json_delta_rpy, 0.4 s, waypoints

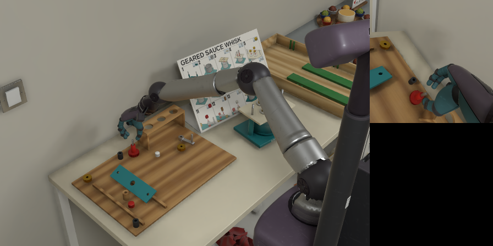R 771 73 98, 0 0 -100, 91 42 0, 29, tips 15 25 124, 24 70 125, 6 70 125, -10 40 66, -21 39 60. Base. Camera -365 906 1248, 57 -55 -62, -70 -71 -1

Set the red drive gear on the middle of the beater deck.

{"arm": {"position": {"x": -1.1, "y": 0.9, "z": -44.2}, "rotation": {"roll": 0.4, "pitch": -0.1, "yaw": 0.4}, "thumb": {"thumb_x": -0.7, "thumb_y": -0.6, "thumb_z": 0.7}, "index": {"index_x": -0.3, "index_y": -0.1, "index_z": 1.0}, "middle": {"middle_x": 0.0, "middle_y": 0.0, "middle_z": 1.0}, "ring": {"ring_x": -0.5, "ring_y": -0.1, "ring_z": 0.7}, "little": {"little_x": -0.1, "little_y": 0.0, "little_z": 0.5}}, "base": {"forward": -0.1, "left": -0.1, "turn_left": 0.0}}
